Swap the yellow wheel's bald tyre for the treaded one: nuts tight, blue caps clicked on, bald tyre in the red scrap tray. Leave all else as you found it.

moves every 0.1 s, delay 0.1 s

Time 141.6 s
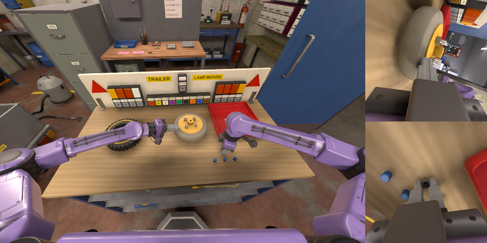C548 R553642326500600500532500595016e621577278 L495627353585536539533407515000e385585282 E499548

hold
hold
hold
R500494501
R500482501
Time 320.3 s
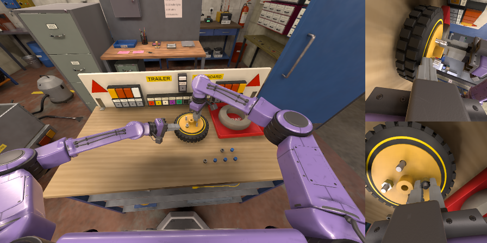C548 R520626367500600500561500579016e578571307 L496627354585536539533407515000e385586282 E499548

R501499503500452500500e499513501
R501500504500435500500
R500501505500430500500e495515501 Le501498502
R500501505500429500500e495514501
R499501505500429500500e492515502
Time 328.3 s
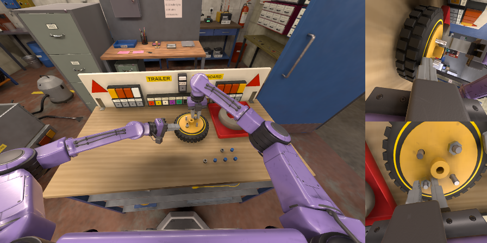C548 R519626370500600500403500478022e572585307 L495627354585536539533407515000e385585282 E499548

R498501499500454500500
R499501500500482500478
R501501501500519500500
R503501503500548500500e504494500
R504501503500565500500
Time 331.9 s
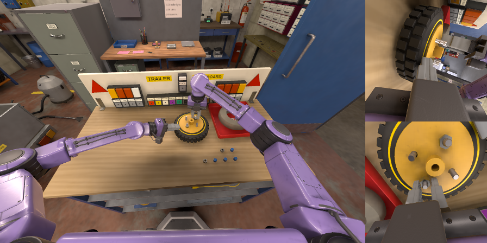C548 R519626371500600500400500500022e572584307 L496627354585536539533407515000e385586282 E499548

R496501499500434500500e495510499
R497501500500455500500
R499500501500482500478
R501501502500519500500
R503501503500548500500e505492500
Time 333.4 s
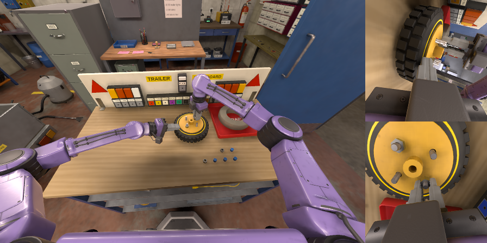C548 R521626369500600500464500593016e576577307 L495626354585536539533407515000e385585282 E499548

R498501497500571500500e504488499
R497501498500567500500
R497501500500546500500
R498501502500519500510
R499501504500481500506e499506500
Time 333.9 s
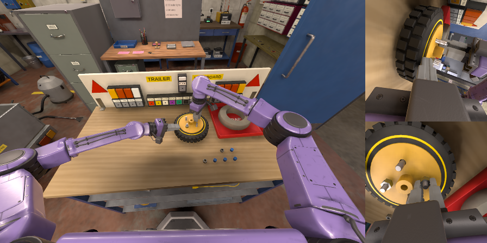C548 R521627367500600500561500579016e578572307 L495627354585536539533407515000e385586283 E499548

R501501505500452500500e499512501
R501501505500434500500e498514500
R501500505500430500500e497514500
R500500505500429500500e493514502
R498500505500429500500e493513501
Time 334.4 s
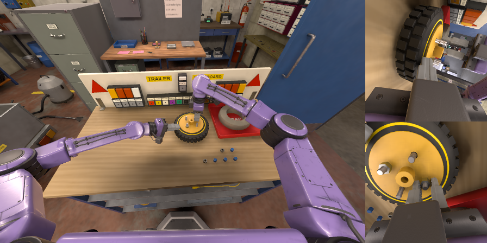C548 R521627368500600500511500599022e577576307 L495627354585536539533407515000e385586282 E499548

R497501505500429500500e493512500
R497502504500429500500e493512500
R497501504500429500500e492513500
R496500503500429500500e493511499
R496501502500430500500e492511500
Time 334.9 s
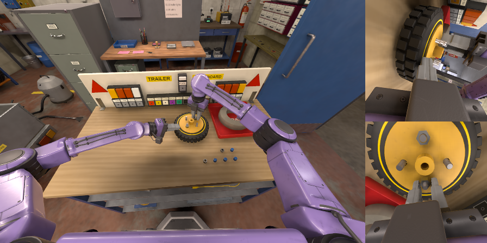C548 R520626370500600500410500543022e574582307 L495627354585536539533407515000e385585282 E499548

R495501501501430500500e494510500
R496501499500429500500e495513498
R496501499500433500500e495510499
R498501499500454500500e497508499
R499501500500482500478
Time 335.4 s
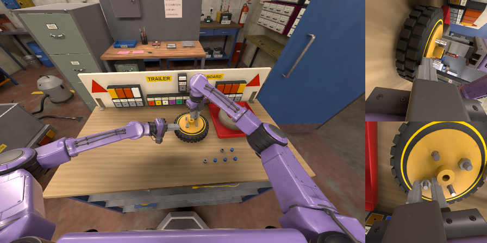C548 R518626370500600500415500447022e571587307 L495627354585536539533407515000e385585282 E499548

R501501502500519500500
R503501503500548500500e504492501
R504501503500565500500
R504501502500570500500e505492501
R505501501500571500500e507492500
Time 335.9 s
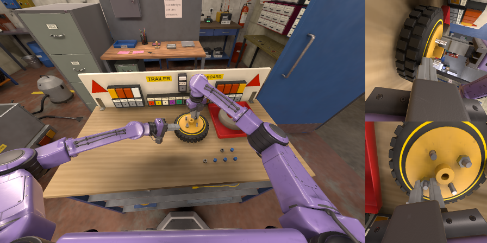C548 R518627370500600500407500464016e571585307 L496627354585536539533407515000e385586282 E499548

R504501500500571500500e507491500
R504501499500571500500e508489500
R503501499500571500500e508489499
R503501498500571500500
R502501497500571500500e508488499
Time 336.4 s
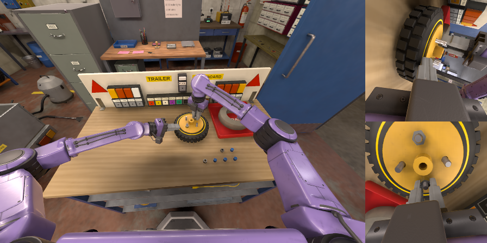C548 R520627370500600500427500569016e575581307 L495627354585536539533407515000e385586282 E499548

R501501497500571500500
R500501497500571500500e505487500
R499501497500571500500
R498501498500566500500e504487498
R498501499500546500500
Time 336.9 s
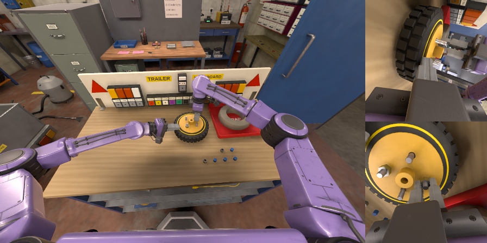C548 R521627368500600500519500598016e577574307 L495627354585536539533407515000e385586283 E499548

hold
R499501502500506500500
hold
hold
R500501504500475500510
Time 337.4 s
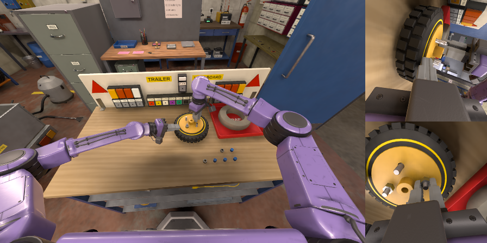C548 R520627367500600500566500575016e578572307 L495627354585536539533407515000e385586283 E499548

R501501505500450500506e499512501
R501501506500432500500e498516500
R501500505500429500500e497517500
R500500505500428500500e494515501
R499500506500429500500e493512501
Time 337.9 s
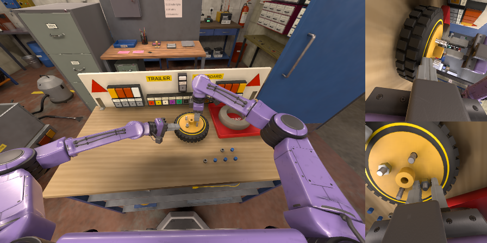C548 R521626369500600500500500600022e577576307 L495626354585536539533407515000e385585282 E499548

R498501505500429500500e494511500
R497502504500429500500e493512500
R497501503500429500500e492514500
R496501503500429500500
R496501502500429500500e492511500
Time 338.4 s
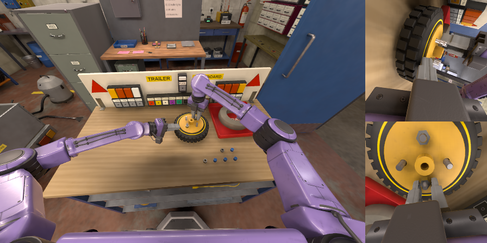C548 R520627370500600500410500543022e573582307 L495626354585536539533407515000e385586282 E499548

R495501500500429500500e495511498
R495501499500429500500e494511499
R496500499500434500500e496510498
R498501500500455500500e496508499
R499501500500482500478
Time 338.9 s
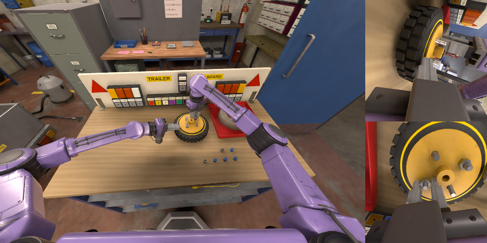C548 R518627370500600500421500439022e570587307 L496627354585536539533407515000e385586282 E499548

R501501501500519500500
R503500503500548500500e505492500
R504500503500565500500
R505500502500570500500e506490501
R505500501500571500500e508489500
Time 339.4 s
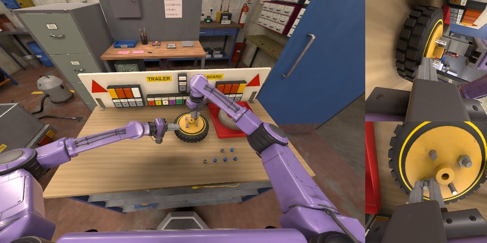C548 R518627370500600500411500454016e571586307 L496627354585536539533407515000e385586282 E499548

R504500500500571500500e507491500
R504500499500570500500e508489500
R503500498500571500500e507490500
R502500497500571500500
R501500497500571500500e509487498
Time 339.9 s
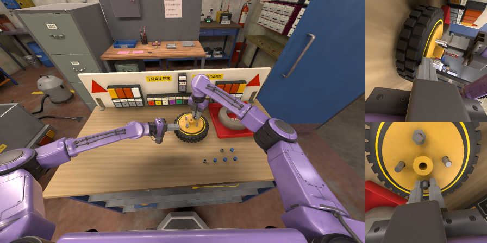C548 R520627370500600500427500568016e575581307 L495627354585536539533407515000e385586282 E499548

R500500497500571500500
R499500497500571500500e505487499
R498500497500571500500
R497500498500567500500e501488500
R498500500500546500500
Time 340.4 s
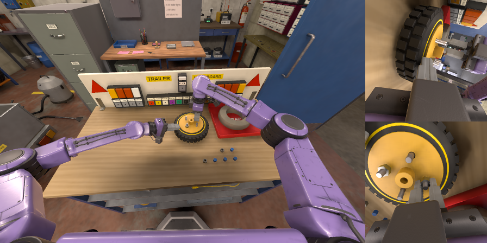C548 R521627368500600500530500595016e577575307 L495627354585536539533407515000e385586283 E499548

R498500501500518500510
R500500504500481500506
R500500505500452500500e499510501
R501501505500435500500e498515500
R501501505500430500500e497516500
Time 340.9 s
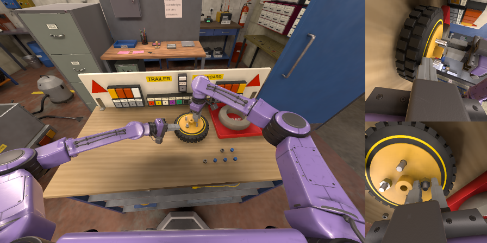C548 R521627368500600500543500590022e577574307 L496627354585536539533407515000e385586282 E499548

R500501506500429500500e494514501
R499500506500429500500e493512501
R497501505500429500500e493512500
R497501504500429500500e493512500
R497501503500429500500e493512500
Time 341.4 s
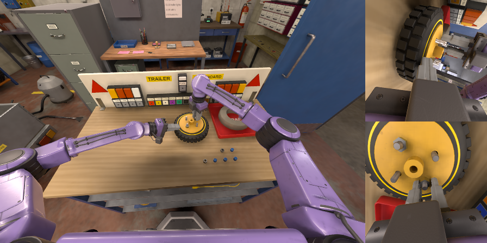C548 R520627370500600500438500578022e575580307 L496627354585536539533407515000e385586282 E499548

R496501502500429500500
R496501501500429500500e493511500
R495501501500429500500e493514498
R496501500500429500500e494514498
R496501499500434500500e495510499
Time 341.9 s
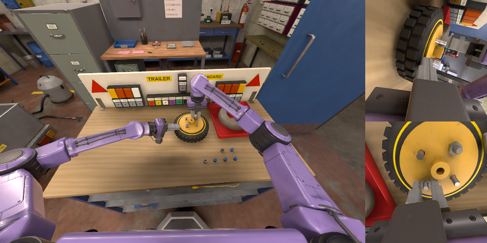C548 R519627370500600500403500478022e572585307 L495627354585536539533407515000e385586282 E499548

R498501500500454500500e498505499
R499501500500482500478
R501501502500519500500e502499499
R503500503500548500500
R504500503500565500500e504492501
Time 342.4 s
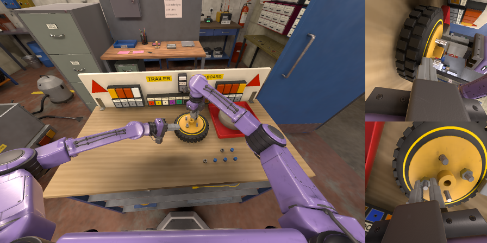C548 R518627370500600500428500431016e571588307 L496627354585536539533407515000e385586282 E499548

R505500502500570500500e507491500
R505500501500570500500e507489501
R504500500500570500500e507488501
R504500499500570500500e508489500
R503500498500571500500e509488499
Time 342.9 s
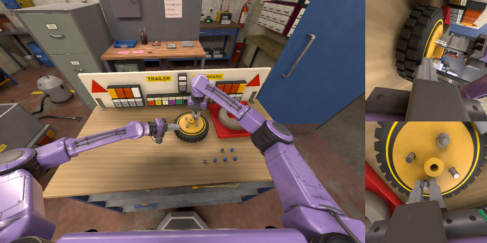C548 R520627370500600500404500529016e573583307 L495627354585536539533407515000e385586282 E499548

R502501498500571500500
R501501497500570500500e506488500
R500501497500570500500
R499501497500570500500e505489499
R498501497500571500500
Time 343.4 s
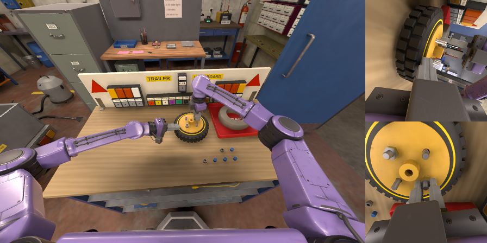C548 R521627369500600500484500599016e577577307 L495626354585536539533407515000e385585282 E499548

R498501498500569501500e504488499
R497500499500560501500
R497500500500547500500
R498500501500529500500
R499500501500514500500
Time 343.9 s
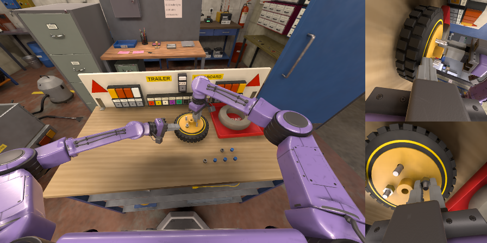C548 R520627367500600500573500568017e578571307 L495627354585536539533407515000e385586283 E499548

hold
hold
hold
R500500501500501500510
R500500501500501500503
R500495501
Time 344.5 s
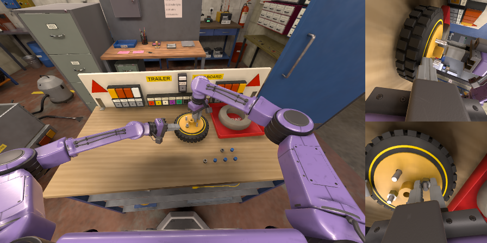C548 R520627367500600500580500560019e578570307 L496627354585536539533407515000e385586282 E499548

R500485501e501497499
R500476500
R501469499
R501470490500493500500
R503476476500481500500
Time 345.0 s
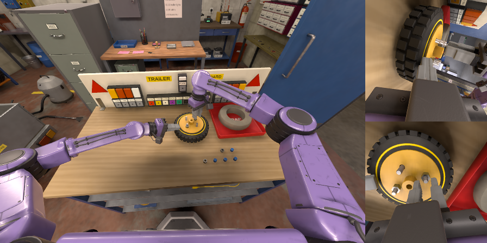C548 R520620367500600500581500559020e578568306 L496627354585536539533407515000e385586282 E499548

R505485458499466500500e532498490
R507493443499455500500e541505486
R508498432499448500503e542509484
R508500428499445500500e539511483
R508502428499443499500e535514483
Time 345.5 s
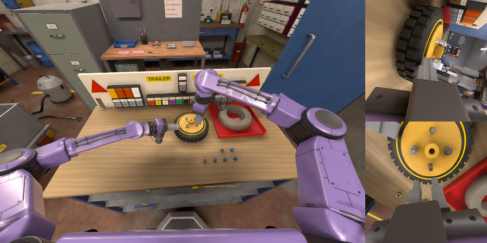C548 R522612350500600501548500588022e592566301 L495627354585536539533407515000e385586282 E499548

R508505429499442499500e529515484
R507513435499447499503e526519485
R506526445499457500500e519524487 Le501497502
R504541462498471500500e513532490
R502555479498485500500e508536492
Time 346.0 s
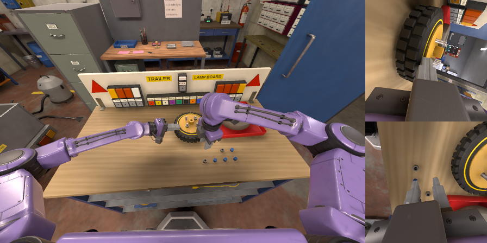C548 R525616317500600501459499591026e605574294 L495627354585536539533407515000e385586282 E499548

R501556491e502534494
R500547498e500529495
R500534500500500500500
R500524501
R500516500
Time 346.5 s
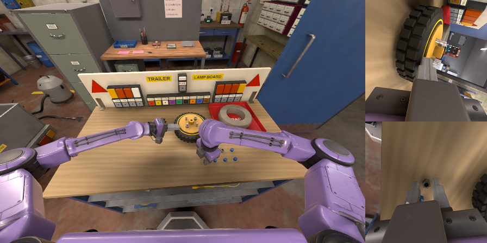C548 R526638311500600500448500585026e607588291 L495627354585536539533407515000e385585282 E499548

hold
hold
hold
R500500501500500500473
hold
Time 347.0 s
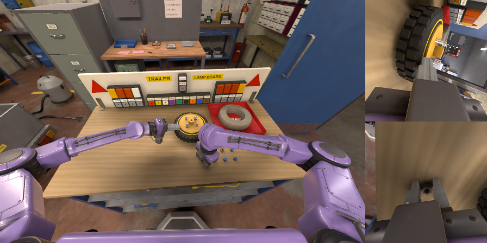C548 R526642311500600500448500585026e607590291 L495627354585536539533407515000e385585282 E499548

hold
hold
R500498501
R500488501
R500474501
R500456502e498474506
